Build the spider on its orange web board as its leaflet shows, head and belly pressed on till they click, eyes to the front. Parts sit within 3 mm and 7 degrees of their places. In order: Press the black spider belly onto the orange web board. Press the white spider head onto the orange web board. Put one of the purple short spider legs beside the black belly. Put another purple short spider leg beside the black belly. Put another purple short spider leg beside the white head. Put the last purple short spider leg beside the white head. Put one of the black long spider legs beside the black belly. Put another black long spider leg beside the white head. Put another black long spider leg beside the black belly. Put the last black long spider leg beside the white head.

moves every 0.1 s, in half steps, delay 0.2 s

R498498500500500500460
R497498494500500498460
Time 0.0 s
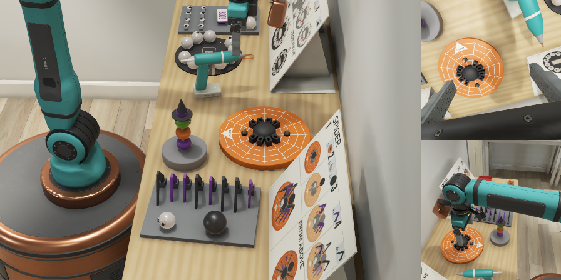C541 R511752635500600500516500599110

R496498487499500496467
R493500473498500490500
R493500459497500482500
R492500444495500470500
R492498432493502463500
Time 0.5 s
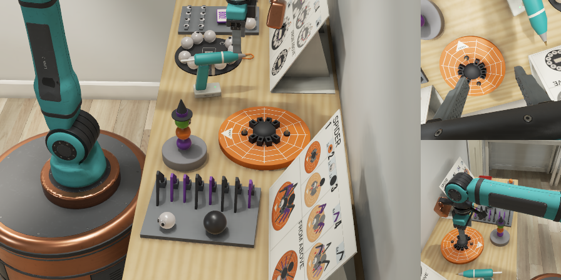C541 R511752632503600500516500599068

R490498418491502455500
R489500402492502453500
R486500386490502451500
R483500370491502451500
R481498362489502451500
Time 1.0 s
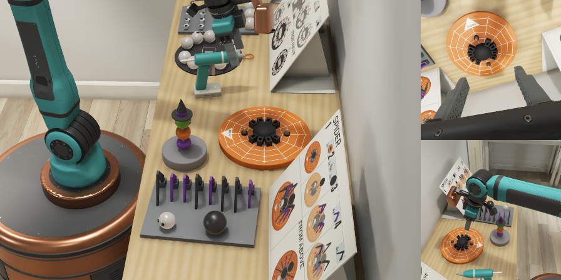C541 R510752616529596496517499599068

R479496360489500453500
R479496369489500457500
R480496386490500463500
R484498412493500471500
R487498436
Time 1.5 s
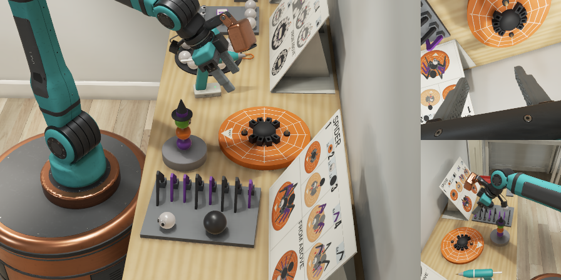C541 R507753590558581491516499599068

R493498462498500490500
R496498480
hold
R497498499
hold
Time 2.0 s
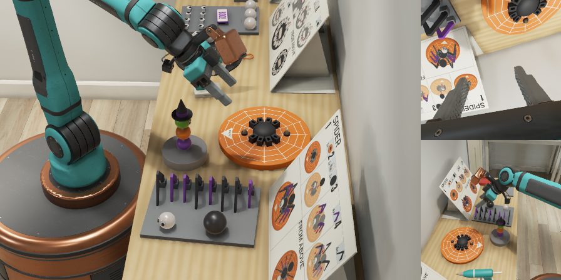C541 R505753579566575490516499599068

hold
hold
hold
R497496503
hold
hold
R496496502
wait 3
E503503
E519521
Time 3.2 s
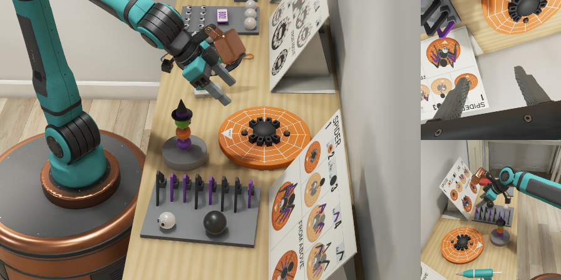C541 R505752580566574489516500599068

E544549
E567574
E575583
E562568
hold
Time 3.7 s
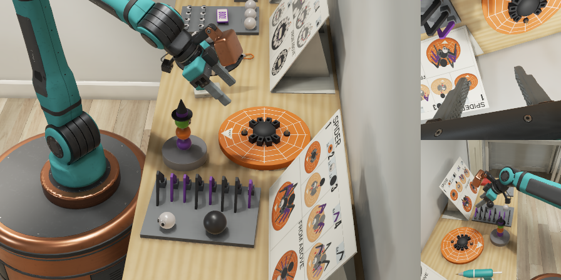C541 R505752579566574489516500599068

hold
hold
hold
hold
hold
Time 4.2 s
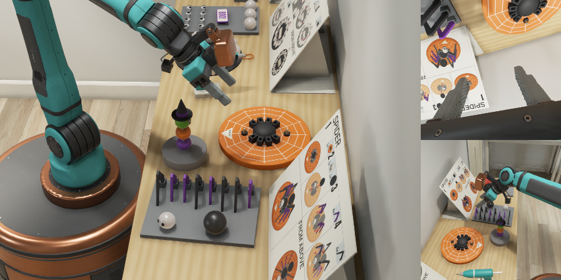C541 R505752579566574489516500599068

hold
R497500494
R495504483498504500500
R492514463498510502500
R489524445499516506500
R482538422502524510500
R478550406502530510500
R473562396502534510500
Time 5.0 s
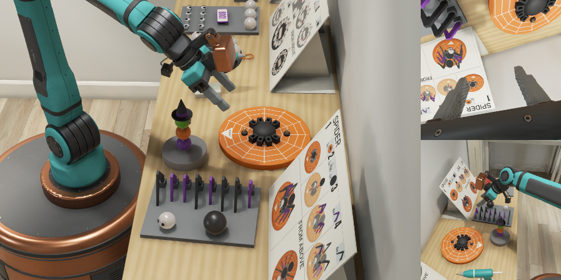C541 R504754575564575486520500598068

R470570390503534510500
R470576392503530508500
R470580391501526504500
R471584395499520503500
R471586399498516501500
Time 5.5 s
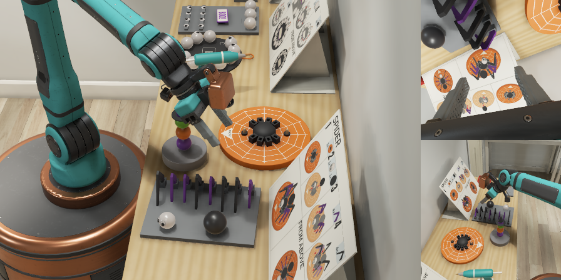C541 R499767554555580476540500591068

R474586401498512501500
R475584409
R480574420499506498500
R484564436
R490546455
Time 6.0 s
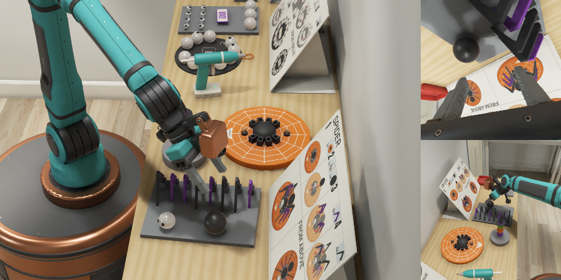C541 R494784533552580470550500587068

R494534474498502501500
R497518488498502501500
hold
hold
hold
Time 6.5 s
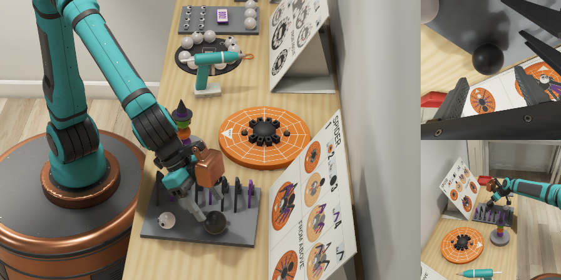C541 R492794524552580469552500586068

hold
R501506502
R503518501
R508538498
R513550494
R513550494
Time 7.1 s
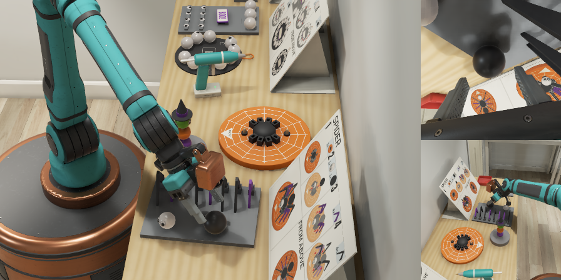C541 R493796524551580469552500585068

R510538494
R505522497
hold
hold
hold
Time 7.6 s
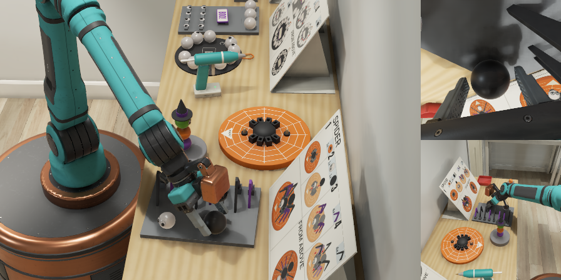C541 R495805522551580469552500585068

R498498501500500500493
hold
R498498501500500500493
hold
R499496503500500500493
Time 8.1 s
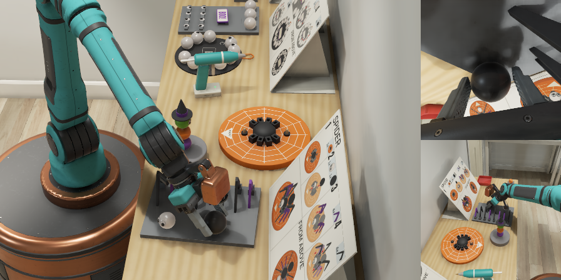C541 R495806522551580469552500586061

hold
R499494503499500498493
R499486503
R498476504500500500493
R500460504500500500500
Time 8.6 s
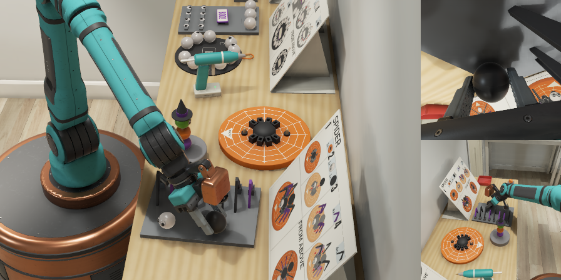C541 R495806522551580469552500585048

R503446510
R515430524
R528418542500498500493
R544410565500496500504
R557406582
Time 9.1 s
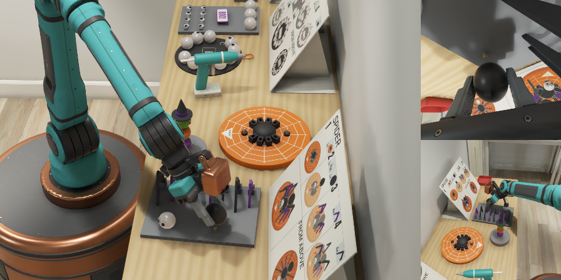C541 R496798523551580468552500585045

R564416599500496500500
R568430611
R571456621501494497500
R573480626501492497500
R573500631501488497500
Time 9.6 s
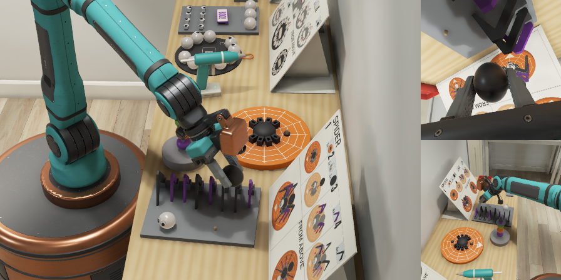C541 R507782539551580469550501586045

R574514633500484500500
R572522634500482500500
R570528632502484499500
R571532632502486499500
R569536631502488499500
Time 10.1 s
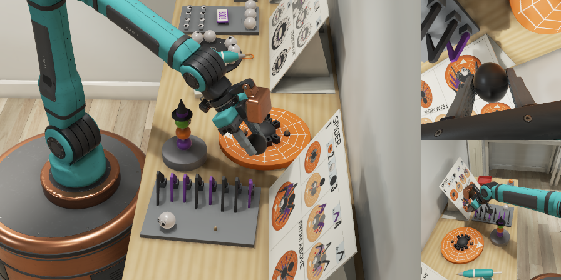C541 R522781565554580473543501590045

R568538632502490499500
R565540629502490499500
R559540619
R551540604500492500500
R538536578
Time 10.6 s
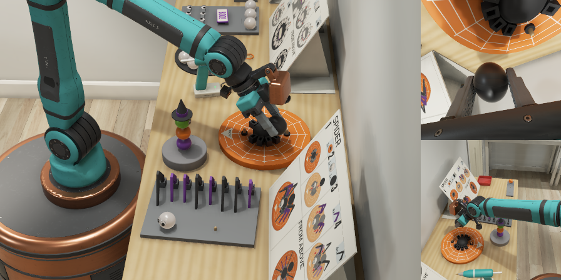C541 R536788591556580478536501593045

R526532552
R515524529
R505516513
R502508506501498497504
R499504503502500499504
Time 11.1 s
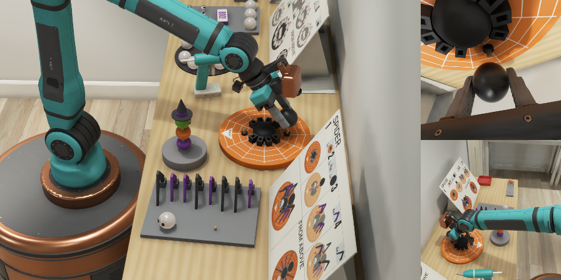C541 R544796606556580479533501594046

R498502501500500500504
R498500501500500500504
R498498501500500500504
hold
R498496501500500500504
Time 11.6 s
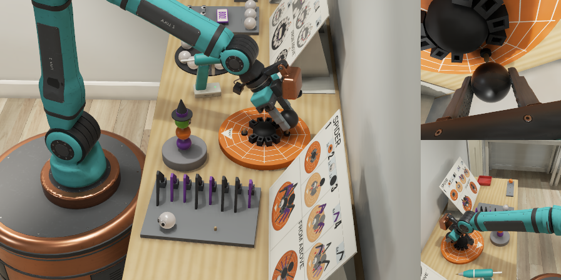C541 R545797606557580480533500594052

hold
R498498501
R498498501500500500504
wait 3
R496498499
R494500500
R494502500
R496504501
R498508501
R498510501
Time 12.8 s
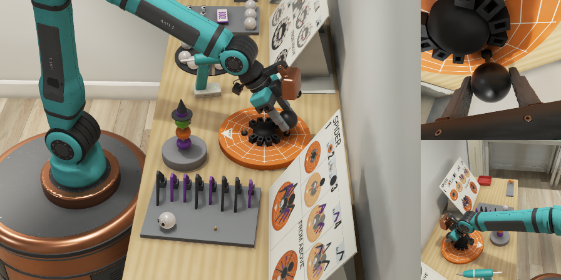C541 R544798606557580480533500594053

R498512501
R498512501
R498512501
R499514503
R498514501
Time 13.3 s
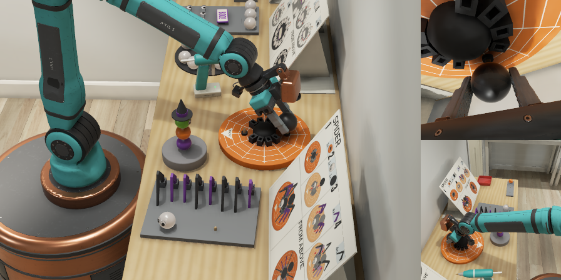C541 R544800606557580480533500594053

R498514501
R498512501
R498514501500500500500
hold
hold
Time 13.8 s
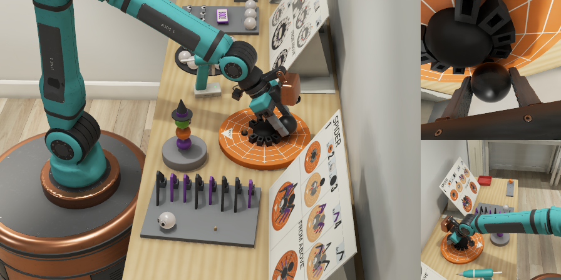C541 R544802606557579480533500594053

R499508503
R499504503
R499500503
R499496503
hold
hold
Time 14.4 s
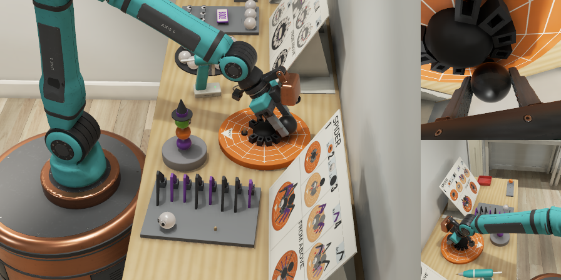C541 R544802606557580479533501594053

hold
hold
R499496503501500497512
hold
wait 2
R498496501
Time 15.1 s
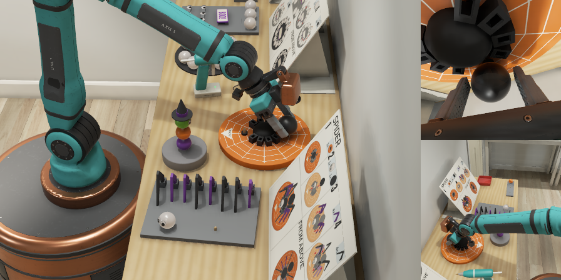C541 R544802606557580480533501594065

R494488502
R490476501
R481458500500504500500
R470442493501512502500
R452432479501526502500
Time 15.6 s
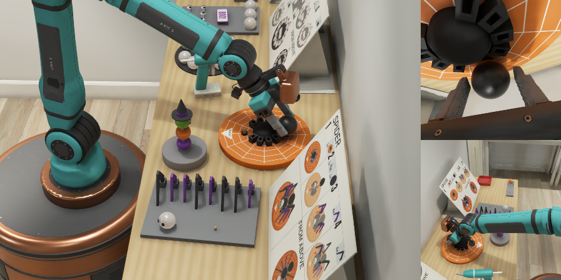C541 R543800606557579480533500594065

R434432460501540504500
R417436439502556504500
R405444422503568505500
R398454407503574505500
R394466396503578505500
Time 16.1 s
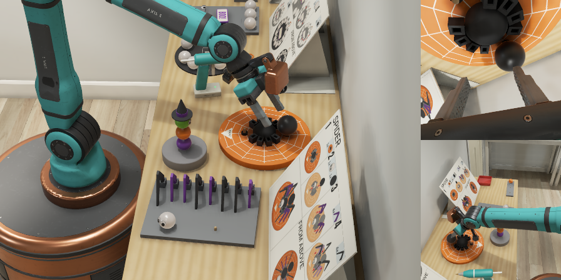C541 R532788600550581468554500584065

R394478386504578504500
R393484383502578504500
R394488380502576504500
R394492380502576504500
R395498383503578503500
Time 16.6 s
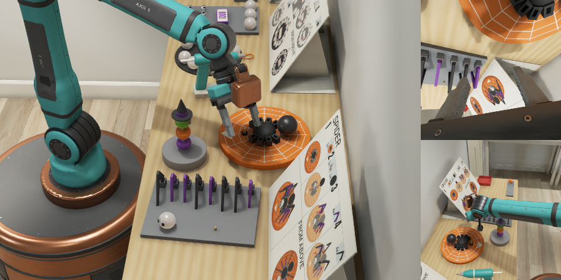C541 R511783578526583451589499545065

R396504386503580503500
R401512391506580501500
R402520394508580501500
R407528399508580500500
R410536404508578499500
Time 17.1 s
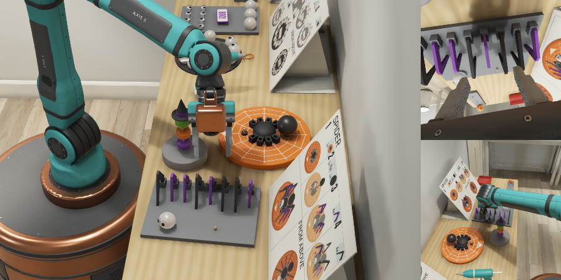C541 R491783555497585448600499493065

R414542407510578498500
R418546412509576497500
R427550422509568496500
R439546436507556496500
R456540455505540496500
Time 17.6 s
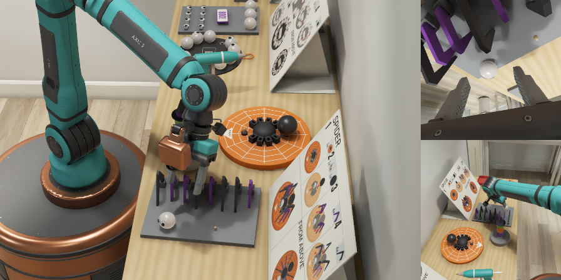C541 R474791536474589462582500443065

R472530471503526500500
hold
hold
hold
hold
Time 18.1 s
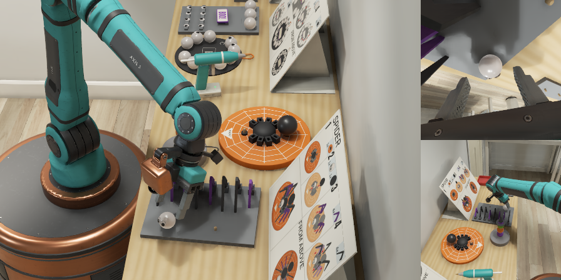C541 R467798528468590472567501426065

R496506499500500500493
R493516496
R490532493501500499496
R490544494
R490544496
R491536498
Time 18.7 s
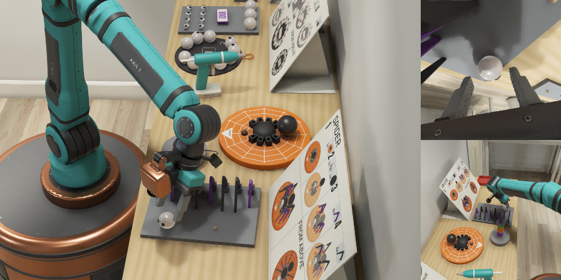C541 R466801527468590472566501425054

hold
R497508500
hold
hold
hold
